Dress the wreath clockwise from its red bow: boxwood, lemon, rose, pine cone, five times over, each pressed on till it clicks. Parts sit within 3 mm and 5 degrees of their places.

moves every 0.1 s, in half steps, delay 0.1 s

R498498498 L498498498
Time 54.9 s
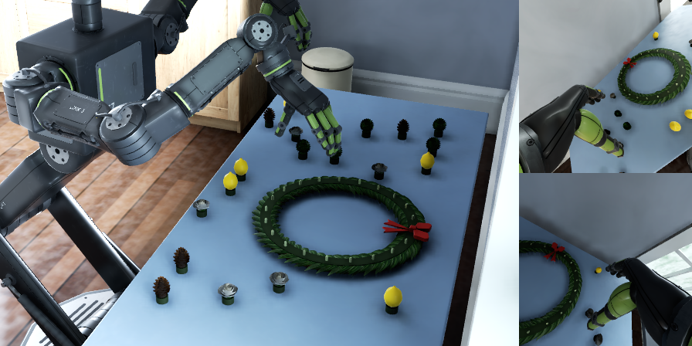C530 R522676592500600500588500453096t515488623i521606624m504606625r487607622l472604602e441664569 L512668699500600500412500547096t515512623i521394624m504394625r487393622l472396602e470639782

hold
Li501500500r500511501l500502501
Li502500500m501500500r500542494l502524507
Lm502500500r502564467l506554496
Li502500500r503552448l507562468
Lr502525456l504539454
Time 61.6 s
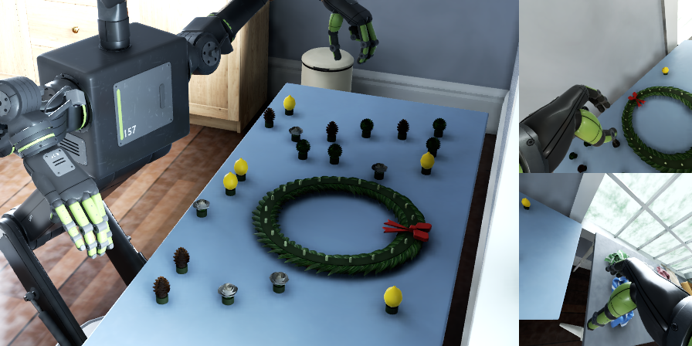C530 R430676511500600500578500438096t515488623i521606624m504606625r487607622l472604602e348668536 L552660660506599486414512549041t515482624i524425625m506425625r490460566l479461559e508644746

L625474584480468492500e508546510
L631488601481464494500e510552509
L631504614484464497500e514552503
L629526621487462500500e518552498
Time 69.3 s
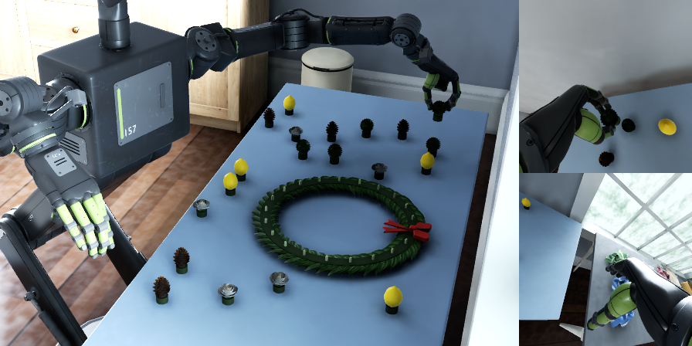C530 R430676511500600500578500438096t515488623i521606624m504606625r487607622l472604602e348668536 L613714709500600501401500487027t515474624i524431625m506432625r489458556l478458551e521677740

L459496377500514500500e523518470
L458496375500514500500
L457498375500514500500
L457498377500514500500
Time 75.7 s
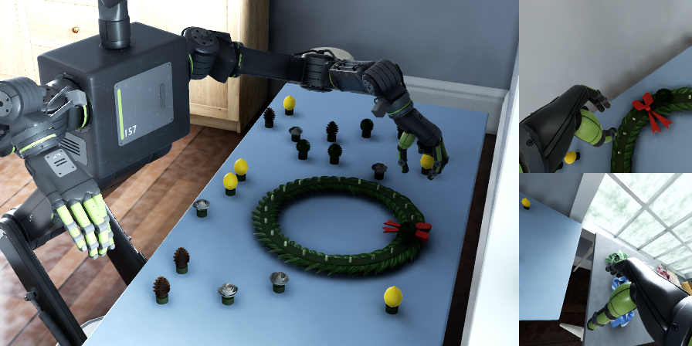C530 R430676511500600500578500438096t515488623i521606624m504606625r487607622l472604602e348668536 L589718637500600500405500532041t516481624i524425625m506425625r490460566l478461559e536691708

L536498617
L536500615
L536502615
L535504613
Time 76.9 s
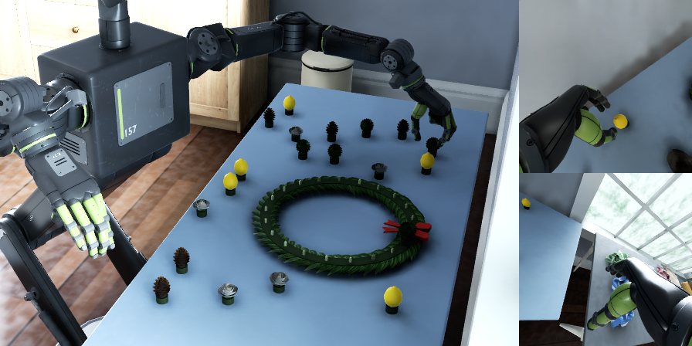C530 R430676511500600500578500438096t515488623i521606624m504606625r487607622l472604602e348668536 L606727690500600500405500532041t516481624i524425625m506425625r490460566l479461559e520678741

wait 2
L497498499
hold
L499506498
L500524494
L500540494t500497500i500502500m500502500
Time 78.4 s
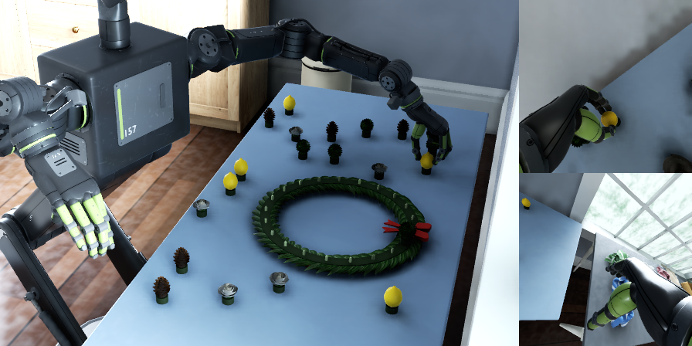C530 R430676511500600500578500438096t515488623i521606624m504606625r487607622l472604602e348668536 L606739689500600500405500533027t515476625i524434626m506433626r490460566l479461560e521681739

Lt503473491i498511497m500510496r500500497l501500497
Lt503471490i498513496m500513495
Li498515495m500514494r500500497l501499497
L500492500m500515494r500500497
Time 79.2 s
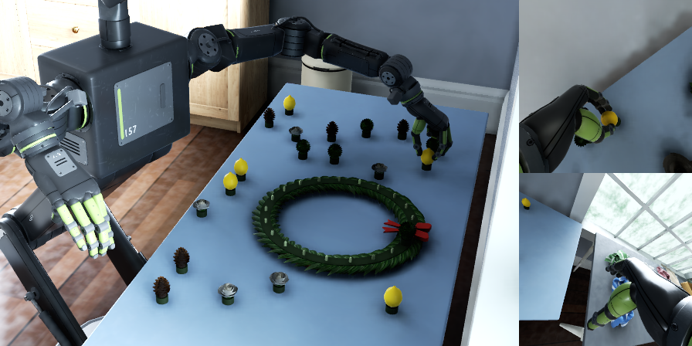C530 R430676511500600500578500438096t515488623i521606624m504606625r487607622l472604602e348668536 L606735689500600500405500533023t515473624i524435625m507433625r490460560l479460554e520680740

L498482501
Lr500499498l500499498
L500498500
hold
L499488498r500499499l500499499
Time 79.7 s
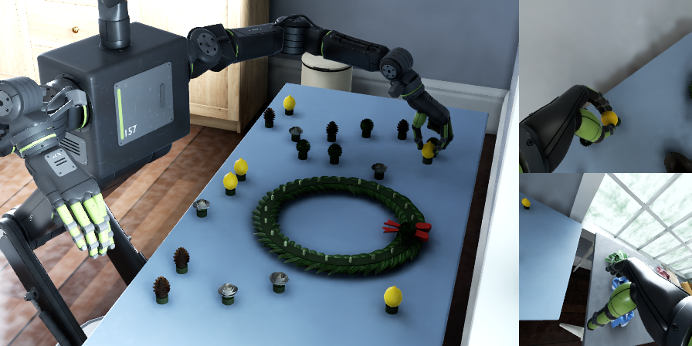C530 R430676511500600500578500438096t515488623i521606624m504606625r487607622l472604602e348668536 L606732689500600500405500532023t515472624i524435625m507433625r490459557l478459552e520679740

L497466497500502500500
L493446486
L487434471500502500500t504472490r499499499
L478438446500504500500e515502484
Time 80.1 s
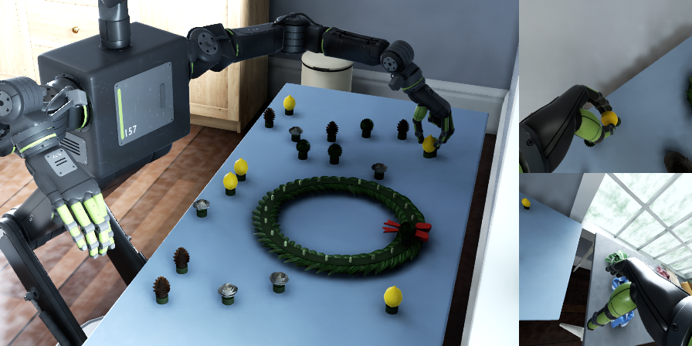C530 R430676511500600500578500438096t515488623i521606624m504606625r487607622l472604602e348668536 L605725688500600500406500533023t515472624i524435625m507433625r490458556l478458551e520678740

L468448418502504499500e522510473
L461466399502504499500
L458484392501504502500
L460494389501504502500
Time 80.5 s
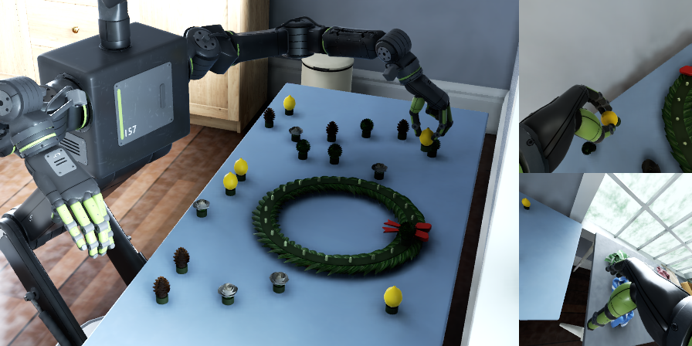C530 R430676511500600500578500438096t515488623i521606624m504606625r487607622l472604602e348669536 L599714671501600500407501536023t515473624i524435625m507433625r490458556l478458551e525681734

L458498392500504500500
L458498392
L458498392500504500500
L458498390
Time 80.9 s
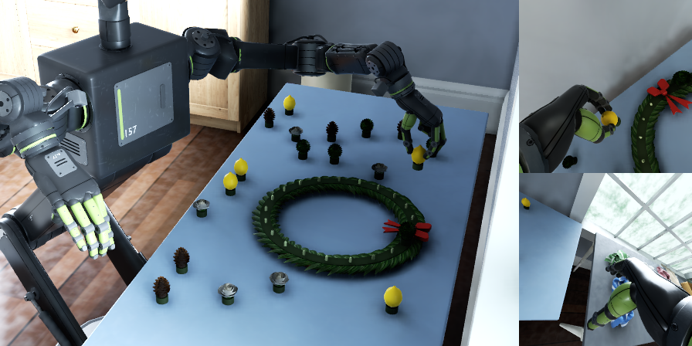C530 R430676511500600500578500438096t515488623i521606624m504606625r487607622l472604602e348669536 L590714646500600500407500538023t515473624i524435625m507433625r490458556l478458551e532688720

L458498390500504500500
L458498392500504500500e520508414
L458498392500504500500
L459498398
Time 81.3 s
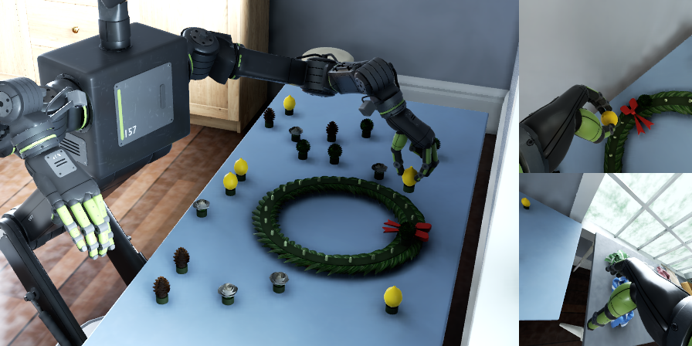C530 R430676511500600500578500438096t515488623i521606624m504606625r487607622l472604602e348669536 L581714621500600500409500541023t515473624i524435625m507433625r490458556l478458551e538692700

L461504406498504501500
L469510422
L475516439499502498500t505472489i498514496m499515494r500499500
L483518459499502498500
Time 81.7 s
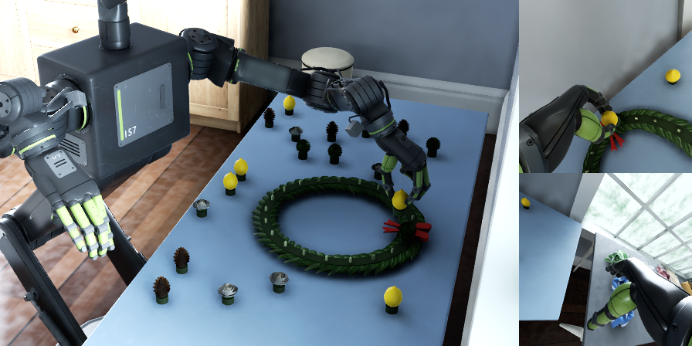C530 R430676510500600500578500438096t515488623i521606624m504606625r487607622l472604602e348669536 L573715600500600500410500543023t515473624i524435625m507433625r490458556l478458551e538693682

L491520480
L498516494498502501500
hold
hold
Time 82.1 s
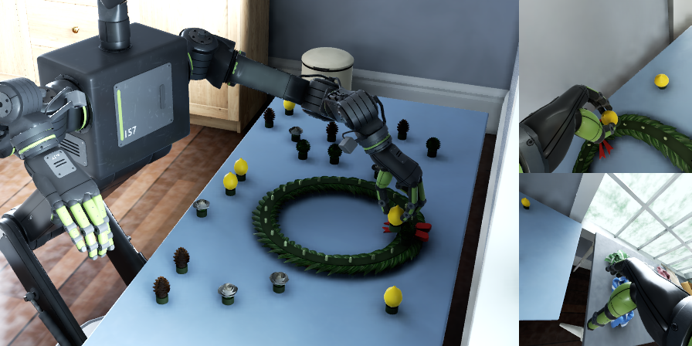C530 R430676510500600500578500438096t515488623i521606624m504606625r487607622l472604602e348669536 L571720594500600500410500544023t517472624i525434626m507433625r490457556l478458551e537695677

L499498503
hold
L499508503
L499526503
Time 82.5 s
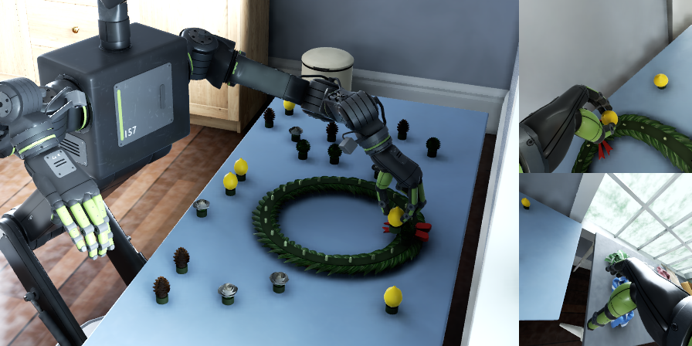C530 R430676510500600500578500438096t515488623i521606624m504606625r487607622l472604602e348669536 L570720594500600500410500545023t517472624i525434626m507433625r490457556l478458551e537695677

L499538504t502473490i497515495
L501538504
L501532502
L501524502
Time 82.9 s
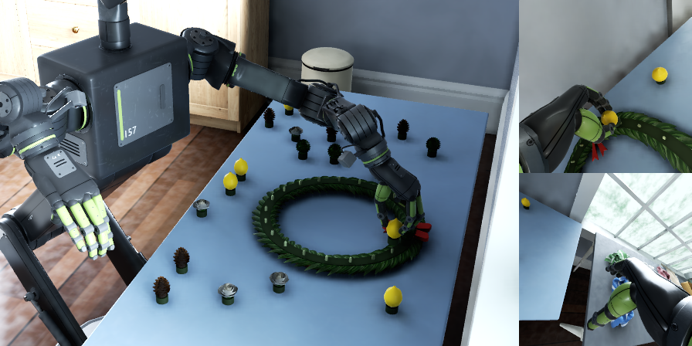C530 R430676510500600500578500438096t515488623i521606624m504606625r487607622l472604602e348669536 L571728594500600500410500545023t516472624i525434626m507433625r490457556l478458551e536699678

L499518503
L499514503
L501510502
hold
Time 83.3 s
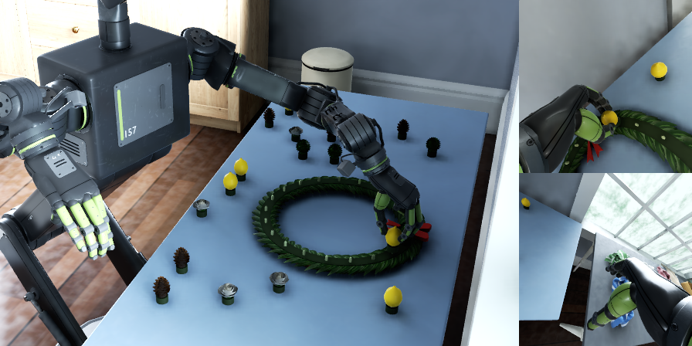C530 R430676510500600500578500438096t515488623i521606624m504606625r487607622l472604602e348669536 L570733594500600500411500545023t516472624i525434626m507433625r490457556l478458551e535701679

hold
L499498503
hold
L499502503t503470489i497516495m499517493
L499510503t503469488i497517494e501498502
L501516502
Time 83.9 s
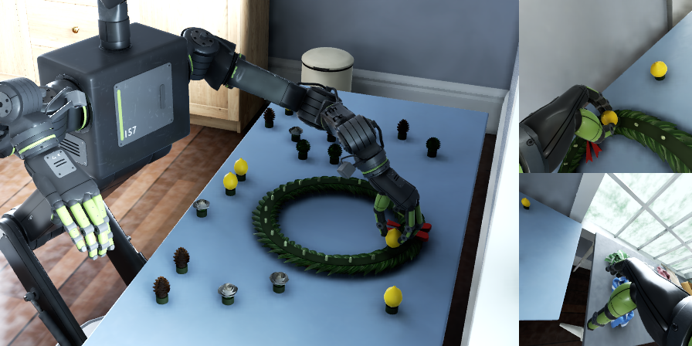C530 R430676510500600500578500438096t515488623i521606624m504606625r487607622l472604602e348669536 L570733594500600500411500545023t516472624i524434626m507433625r490457556l478458551e535702679

L501518502
L499524503
L499526503
L501528502
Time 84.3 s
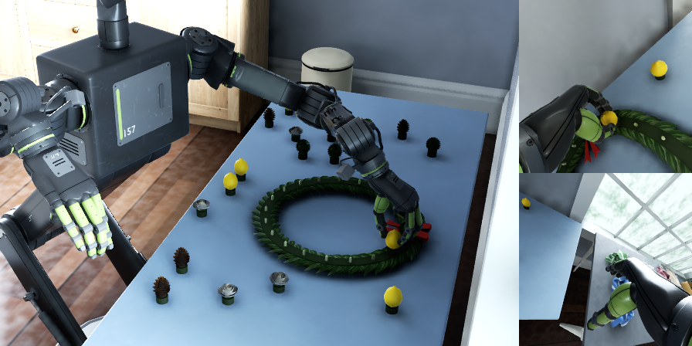C530 R430676511500600500578500438096t515488623i521606624m504606625r487607622l472604602e348669536 L570734594501600499410502545023t516472624i524435625m506433625r490457556l478458551e535702679

hold
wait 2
L499512503t501483495i499508498m500508497
L499498503t500499500i500500501m500501500
L501496502503500501500t500503500i500498500m500498500
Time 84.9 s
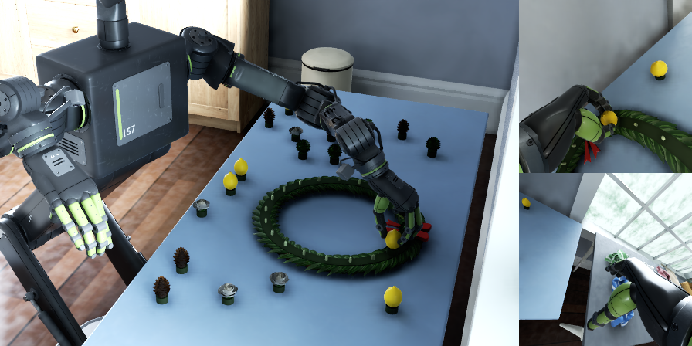C530 R430676511500600500578500438096t515488623i521606624m504606625r487607622l472604602e348669536 L570734594501600499410501544023t516472624i524435625m506433625r490457556l478458551e535702679

L499496503t500504500i500496500m500496500
L497488503t500509499i500490499m500490499r500501502l500501501
L499478503t500508500i499491500m500491500r500500504l500500503
L501460502t500505500i499495500m500496500r500501504l500501504
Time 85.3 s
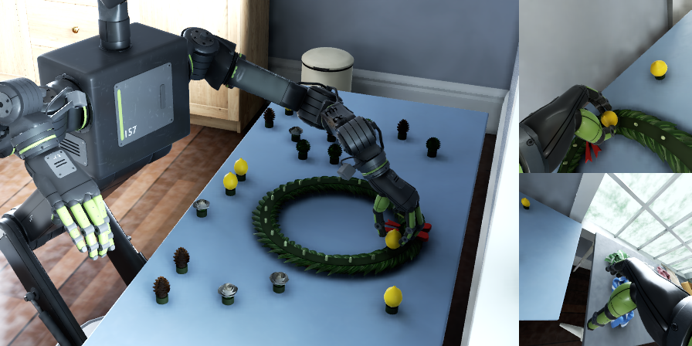C530 R430676510500600500578500438096t515488623i521606624m504606625r487607622l472604602e348669536 L570733594500600500410500544033t515477624i525430626m506429625r490457556l478458551e536701679

L494446500500502500500t500501500r500503504
L472440493500512500500t500499500r500503504l501502505
L444444482500522500500r500501504
L415462471500524500500r500499504
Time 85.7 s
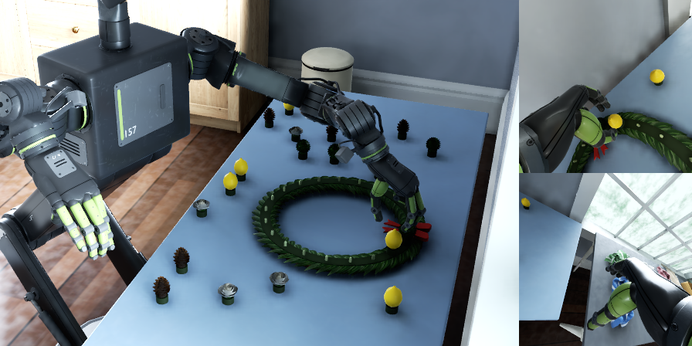C530 R430676510500600500578500438096t515488623i521606624m504606625r487607622l472604602e348669536 L568723593500600500412500548042t515482624i524425626m506424625r490460562l478460556e537697677

L395480464500526500500r500500502e497498474
L388494462500526500500r500500502l501500501
L389498459500526500500
L389502459501526502500
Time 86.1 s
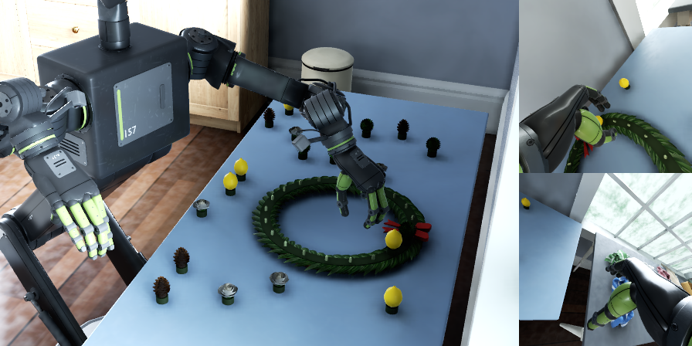C530 R430676510500600500578500438096t515488623i521606624m504606625r487607622l472604602e348669536 L547718585501600500423501564042t515482624i524425626m506424625r490460565l479461559e536697672

L390504461501524502500
L398510465500524500500
L410516469500526500500
L430524477500524500500e487510475
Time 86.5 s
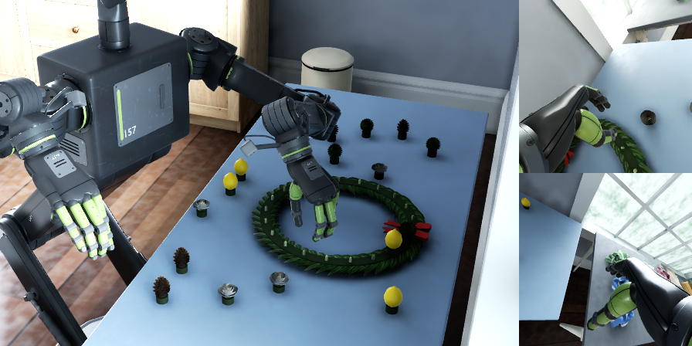C530 R430676510500600500578500438096t515488623i521606624m504606625r487607622l472604602e348669536 L522719575501600500437500577042t515482624i524425626m506424625r490460566l479461559e532700661

L450530484498522501500
L472528493499516503500
L489522498501510502500
L498510501500506500500
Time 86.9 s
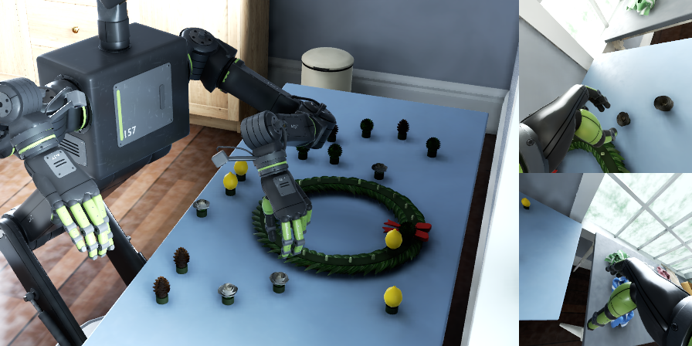C530 R430676510500600500578500438096t515488623i521606624m504606625r487607622l472604602e348669536 L511725571500600500450500587042t515482624i524425626m506424625r490460566l479461559e529703658

hold
L499498503
hold
hold
hold
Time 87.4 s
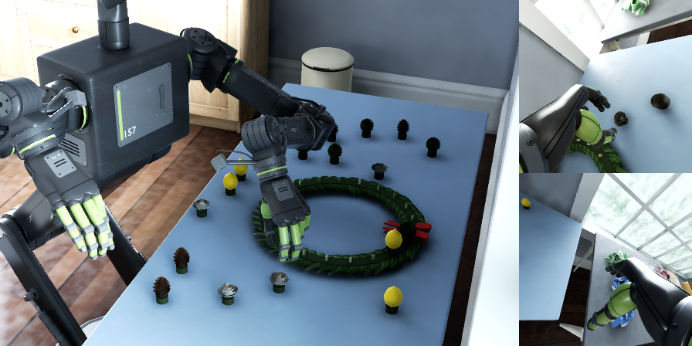C530 R430676510500600500578500438096t515488623i521606624m504606625r487607622l472604602e348669536 L510727571500600500452500588042t515482624i524425626m506424625r490460566l479461559e529703658

L501504496
L501512491
L501524491
L502536493
L501548496t500493499i500504499m500503499r500500499
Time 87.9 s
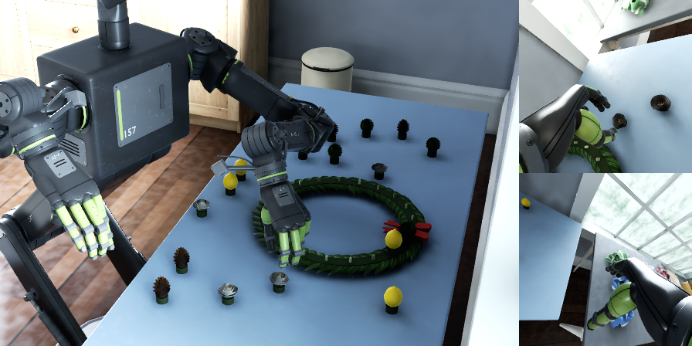C530 R430676510500600500578500438096t515488623i521606624m504606625r487607622l472604602e348669536 L510730569500600500452500588042t515482624i524425626m506424625r490460566l479461559e528705657

L500552500t500496500i500505500m500504500r501500500
L499540503t500496500i500505500m500504500r501500500
L501522504498498501500t500498501i500504501m500504501r500500501
L501508504t500497500i500505500m500504500r499500500
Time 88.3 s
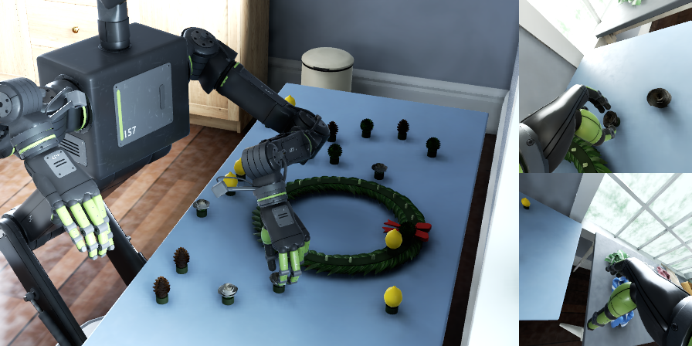C530 R430676510500600500578500438096t515488623i521606624m504606625r487607622l472604602e348669536 L510741568500600501453500588034t515477624i524430625m506428625r491460566l479461559e526710659

Li500506500m500505500
Lt500499500i500502500m500501500
Lt501488497i499506498m500505498r500500499l500500499
Lt502477494i499510497m500509497r500500497l500500497
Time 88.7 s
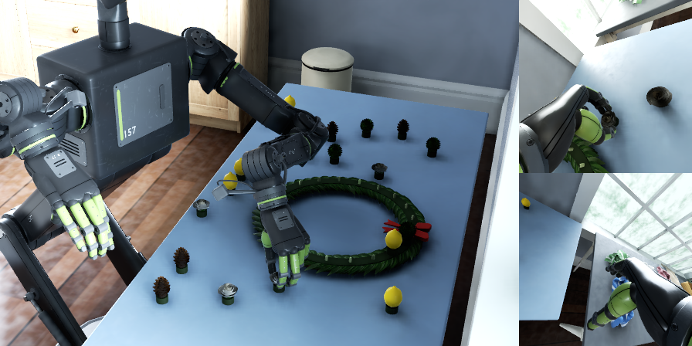C530 R430676510500600500578500438096t515488623i521606624m504606625r487607622l472604602e348669536 L510742568500600500452500588030t515478624i524433626m506431625r490460566l479461559e526710660

Lt503470490i498513495m500512495
L499486503t502472491i498513496r500500497
L499474503t502472491i498514496m499513495r500500497l501499498
L501464502l501499498
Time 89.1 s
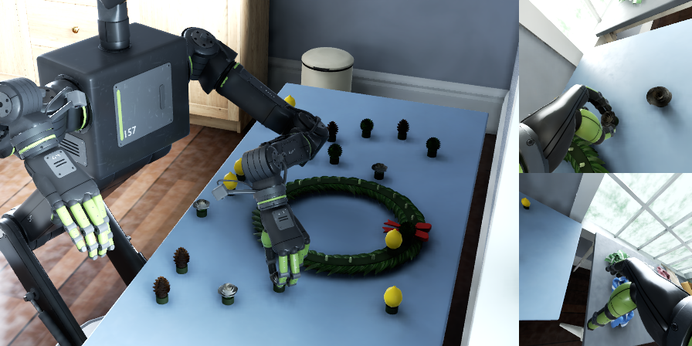C530 R430676510500600500578500438096t515488623i521606624m504606625r487607622l472604602e348669536 L510741568500600500452500588027t516475624i524434625m507431625r490460563l479461557e526710660

L501462502r500500497l501499498
L499474503r500500497l500500498
hold
Lr500499497l500500498
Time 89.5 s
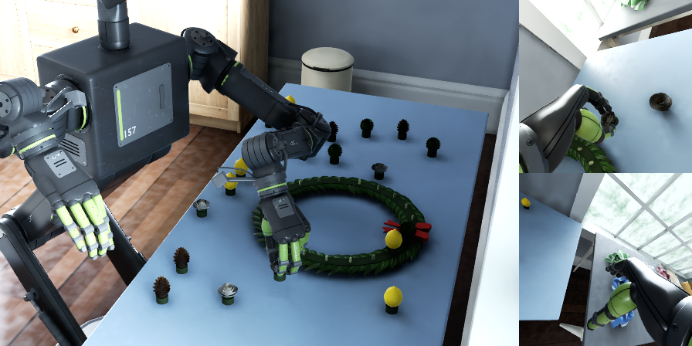C530 R430676510500600500578500438096t515488623i521606624m504606625r487607622l472604602e348669536 L510735568500600500452500588027t515475624i524434625m506432625r490460560l479460554e527707658

hold
L501494502
L503476503r500499499l500499499
L508454505e513470495
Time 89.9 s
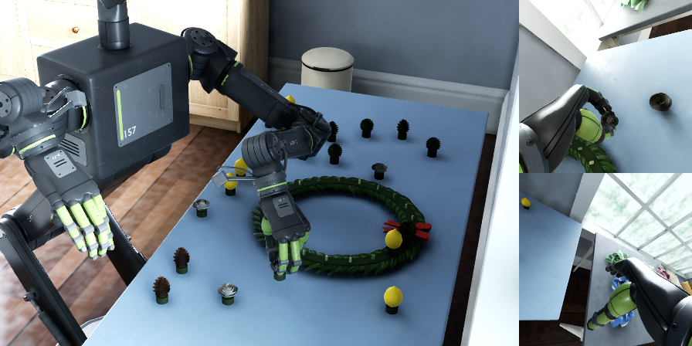C530 R430676510500600500578500438096t515488623i521606624m504606625r487607622l472604602e348669536 L510734568500600500452500588027t515475624i524434625m506432625r490459557l479460552e527707658

L522436513500502500500e520462501
L544430520i498515495r499499499l500499499
L574442533
L601460542
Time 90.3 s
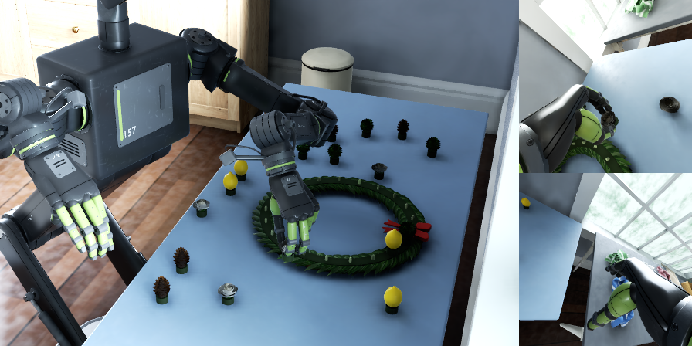C530 R430676510500600500578500438096t515488623i521606624m504606625r487607622l472604602e348669536 L516722570500600500452500588027t515475624i524434625m506432625r490458556l478458551e531700659

L613478546
L615492545
L607500542
L595506538
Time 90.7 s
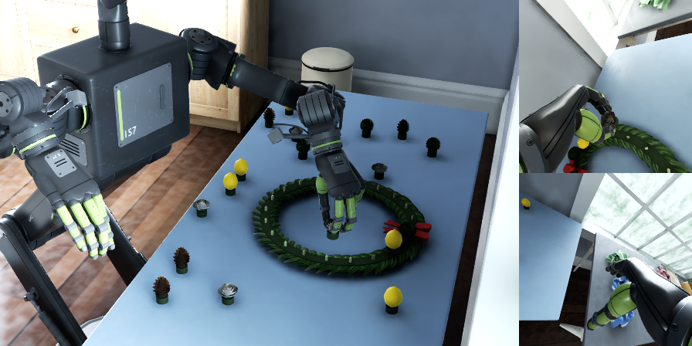C530 R430676511500600500578500438096t515488623i521606624m504606625r487607622l472604602e348669536 L540717580500600500452500588027t515475624i524434625m506432625r490458556l478458551e536696672

L575512530
L558518524e503498526
L536522517
L516520509
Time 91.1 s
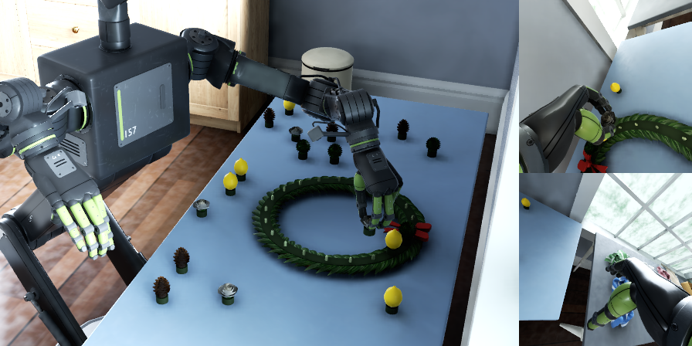C530 R430676510500600500578500438096t515488623i521606624m504606625r487607622l472604602e348669536 L557720586500600500452500588027t515475624i524434625m506432625r490458556l478458551e538696679

L504512505
hold
Lt504472490r500499500
hold
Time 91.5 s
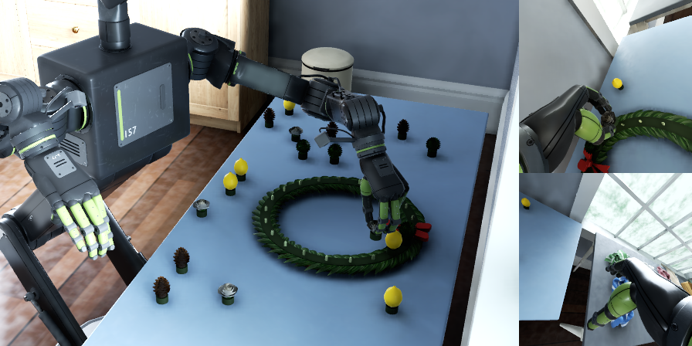C530 R430676510500600500578500438096t515488623i521606624m504606625r487607622l472604602e348669536 L560723587500600500452500588027t515475624i524434625m506432625r490458556l478458551e537697680

L501500502
L501516502
L499532503
L499538503
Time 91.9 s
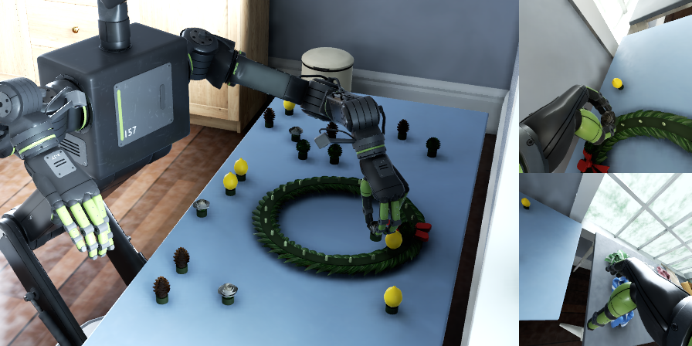C530 R430676510500600500578500438096t515488623i521606624m504606625r487607622l472604602e348669536 L560723587500600500452500588027t516474624i524434625m506432625r490457556l478458551e537697680

L499534504
L499528503
L501520502
L501518502
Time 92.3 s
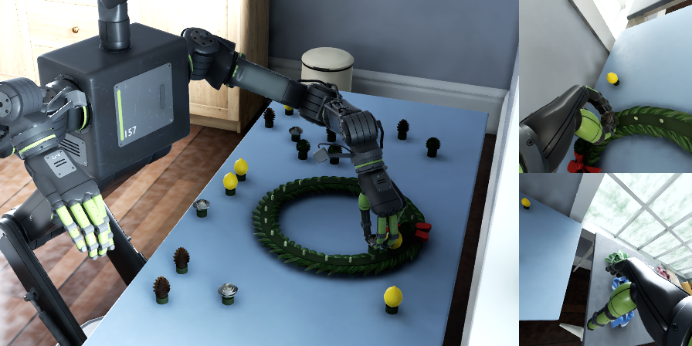C530 R430676511500600500578500438096t515488623i521606624m504606625r487607622l472604602e348669536 L559732587500600500452500588027t516474624i524434625m506432625r490457556l478458551e536701682

L499514503
L499506503
hold
hold
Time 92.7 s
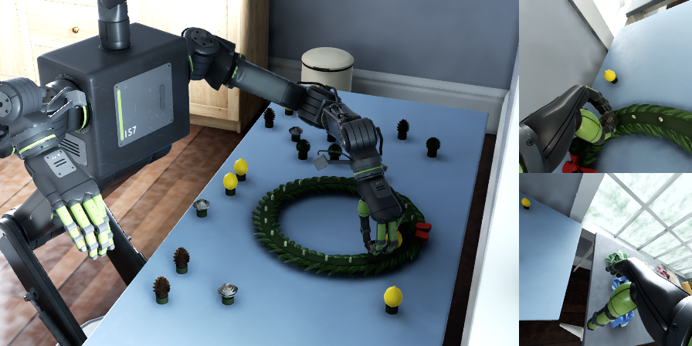C530 R430676511500600500578500438096t515488623i521606624m504606625r487607622l472604602e348669536 L559736587500600501452500588027t516475624i524434625m506432625r490457556l478458551e535702682

L501510502t503469489i497516495m500515495
L501520502498500501500i497517494
L498522501
L501528502t503468488i498516495
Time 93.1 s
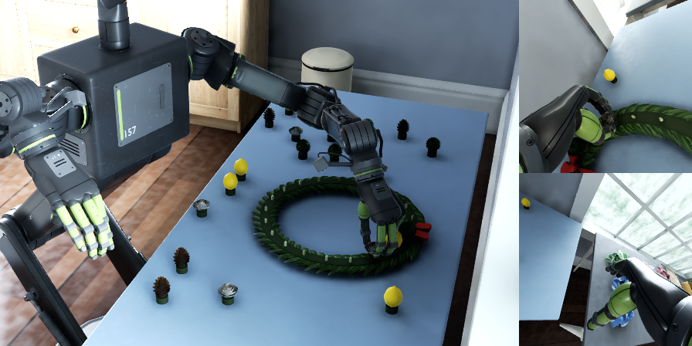C530 R430676511500600500578500438096t515488623i521606624m504606625r487607622l472604602e348669536 L559737587500600500452500588027t516475624i523434625m506432625r490457556l478458551e535703682

L501528502
hold
L501528502
hold
L501524502t502475492i499512496m500511496
L501512502t501491498i500504499m500504499
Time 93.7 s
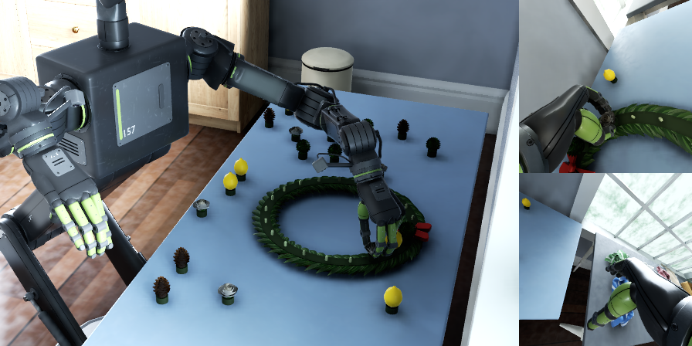C530 R429676511500600500578500438096t515488623i521606624m504606625r487607622l472604602e348669536 L559737587501600499452501588027t515475624i523435625m506433625r490457556l478458551e535704682

L499498503t500501500i500499500m500499500
L499496503t500503500i499497500m500497500
L499494503t500504500i499495500m500495500
L499486503t500505500i500491500m500493500r500502504l500502503
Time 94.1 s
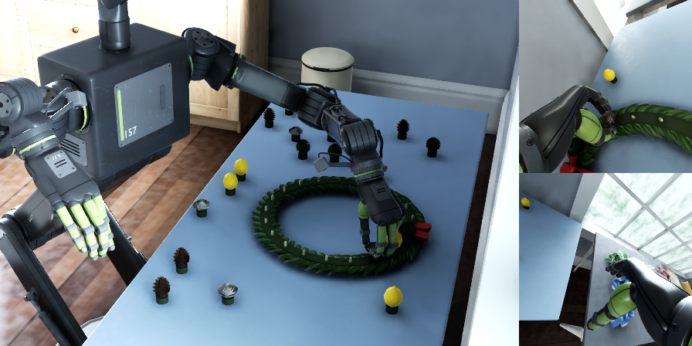C530 R430676510500600500578500438096t515488623i521606624m504606625r487607622l472604602e348669536 L559737587500600500452500588032t515478624i523432625m506430625r490457556l478458551e535703682

L499476503i501493500m500495500r500501503l500501503
L499460503t500502500i501496500r500502507l501502506
L494444502500502500500l501501502
L473432497500510500500t500499500r500500504l501502504
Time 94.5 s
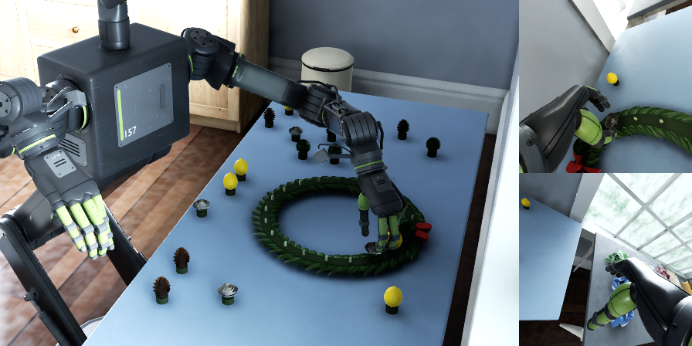C530 R430676510500600500578500438096t515488623i521606624m504606625r487607622l472604602e348669536 L559730587500600500452500588042t515482624i524425625m506425625r490459561l478460555e536701682

L447434489500520500500r500500502l501501503
L415452482500526500500r500500502e506478481
L389472475500526500500r500500502e499494473
L379488472500526500500l500500501e493506462
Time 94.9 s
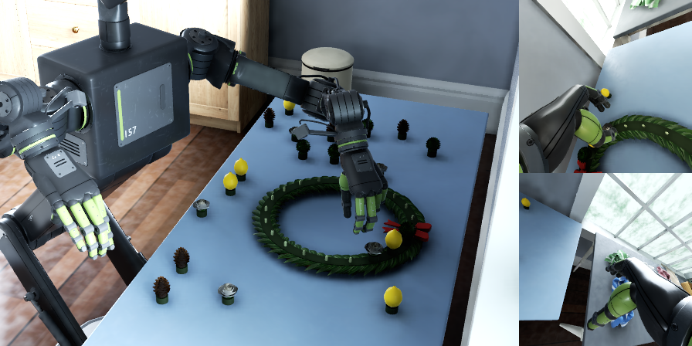C530 R430676511500600500578500438096t515488623i521606624m504606625r487607622l472604602e348669536 L545719584500600500466500594042t515482624i524425625m506425625r490459565l479461559e537696679

L377498472500526500500r500500501
L377500472500526500500
L377498472500526500500
L379498472500526500500
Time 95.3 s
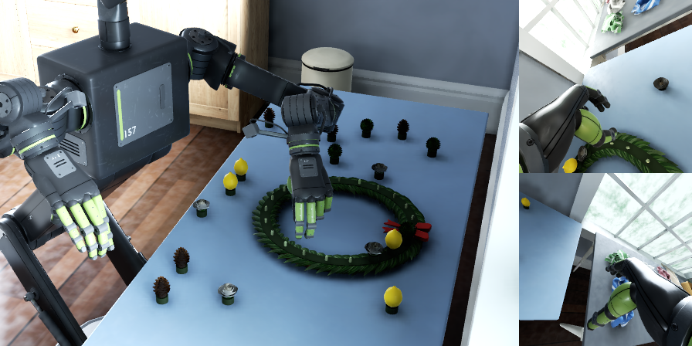C530 R430676510500600500578500438096t515488623i521606624m504606625r487607622l472604602e348669536 L517718577500600500486500599042t515481624i524425625m506425625r490459566l479461559e535698670

L379498472500526500500
L376498471500526500500
L377500472501526502500
L379500472501526502500
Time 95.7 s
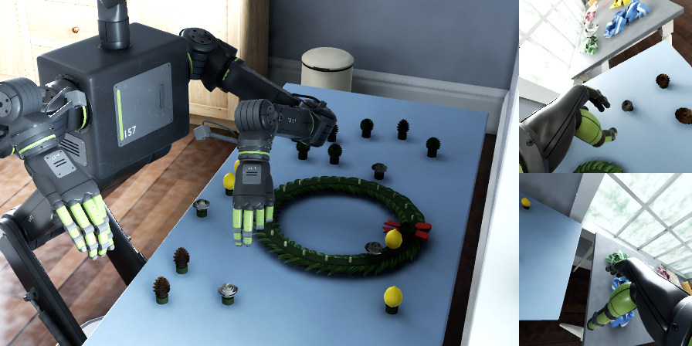C530 R430676510500600500578500438096t515488623i521606624m504606625r487607622l472604602e348669536 L490718569501600500506500600042t515481624i524425625m506425625r490459566l479461559e530699655

L381502471500526500500
L389508475498526501500
L401516479498526501500
L424524483500524500500e470498464
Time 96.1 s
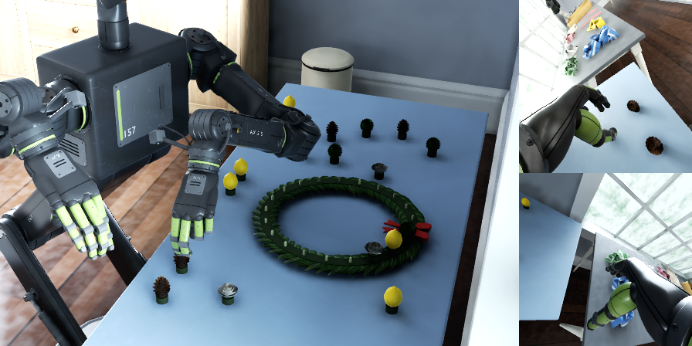C530 R430676510500600500578500438096t515488623i521606624m504606625r487607622l472604602e348669536 L464720563500600500526500597042t515481624i524425625m506425625r490459566l479461559e520700639

L445530488498520501500e487484477
L470528494498516501500e498484490
L487522500501510502500e501492497
L496512501e503496501
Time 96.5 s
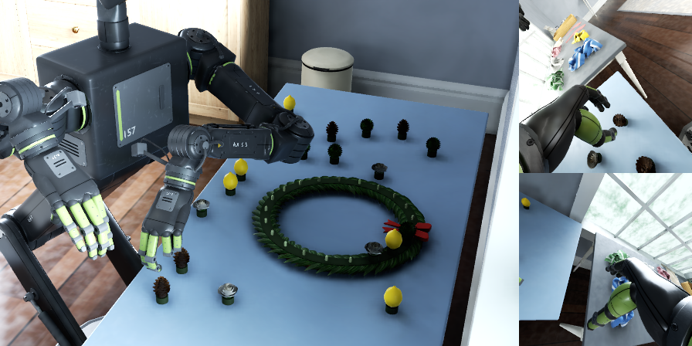C530 R430676510500600500578500438096t515488623i521606624m504606625r487607622l472604602e348669536 L454726560501600500539500592042t515481624i524425625m506425625r490459566l479461559e516698634

L499502503498502501500
hold
L501498504500500500500
L501500502
L499504498
